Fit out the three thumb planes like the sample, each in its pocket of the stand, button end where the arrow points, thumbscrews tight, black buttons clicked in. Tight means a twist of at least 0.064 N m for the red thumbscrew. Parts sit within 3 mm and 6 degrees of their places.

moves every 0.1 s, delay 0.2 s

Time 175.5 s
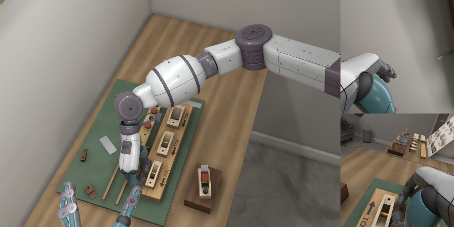C555 R479770377530594487463500407002t524542634i527575636m509554593e569700456 L464677323504483598600500496119t522514652i530370654m506370654e562762220

R497499501
R496497502
R495497502
hold
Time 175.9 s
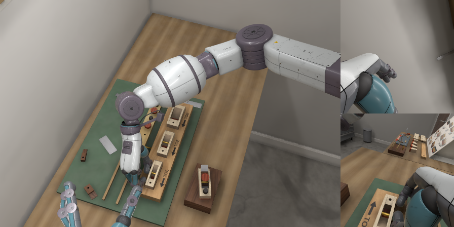C555 R479770377531594487463499407002t524542634i527575636m509554593e568699456 L464677323504483598600500496119t522514652i530370654m506370654e562762220

hold
hold
R499495500t500499500i500501500
R497490501t500498500
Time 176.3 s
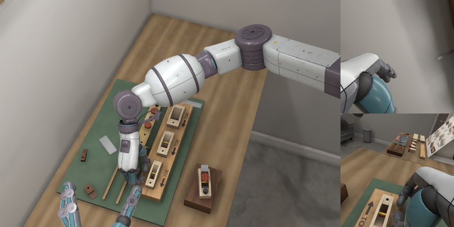C555 R478769378531594487463499407002t524542634i527575636m509554593e568699456 L464677323504483598600500496119t522514652i530370654m506370654e562762220

R496484505501499501500
R496483511501497503500
R497487520501493506500e504489507
R499494528501489509500
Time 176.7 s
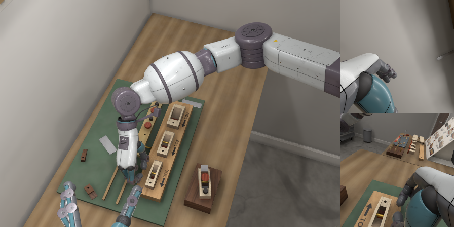C555 R476763381528595489466499406005t524540634i527576636m509554593e567697457 L464677323504483598600500496119t522514652i530370654m506370654e562762220

R500500534502487511500
R502505536503486511500
R502508537505486511500
R501510537505486511500e510496509
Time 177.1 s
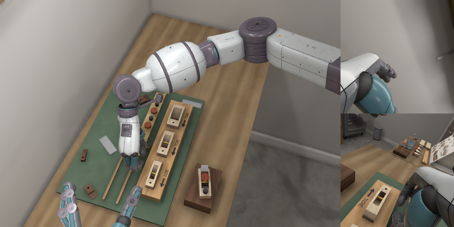C555 R476763393516599495481498402005t524540634i527576636m509554593e571695460 L464677323504483598600500496119t522514652i530370654m506370654e562762220

R501513532505487510500e508497507
R501515527504490508500e506500504
R501514517503493504500
R500511509502497502500
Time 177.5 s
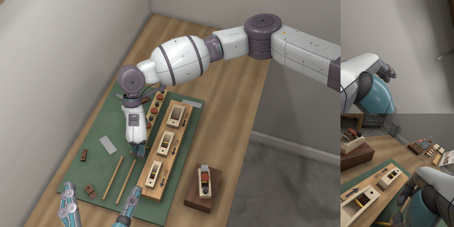C555 R476768407502600503499503400005t524540634i527576636m509554593e575695463 L464677323504483598600500496119t522514652i530370654m506370654e562762220

R500507502
hold
hold
hold
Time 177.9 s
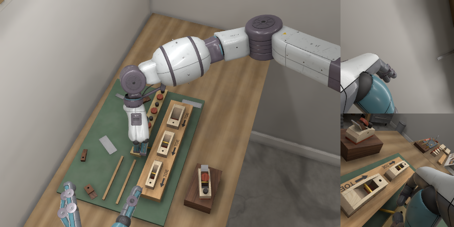C555 R475771409500600505501505400005t524540634i527576636m509554593e576695463 L464677323504483598600500496119t522514652i530370654m506370654e562762220

R500501500500499500500
R500503499499498501500
R500505499499498501500
R500506500499498501500
R500505500498497502500
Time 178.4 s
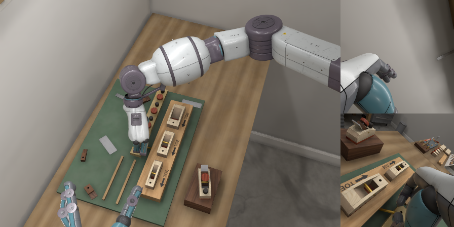C555 R475772409499600504503504400005t524540634i527576636m509554593e576696463 L464677323504483598600500496119t522514652i530370654m506370654e562762220

R500506499498497502500
R500506499498498501500
R499506499499498501500
R500506500
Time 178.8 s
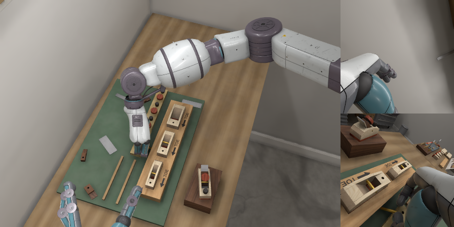C555 R475774409497600501507501400005t524540634i527576636m509554593e576698462 L464677323504483598600500496119t522514652i530370654m506370654e562762220

R500505500
hold
hold
hold
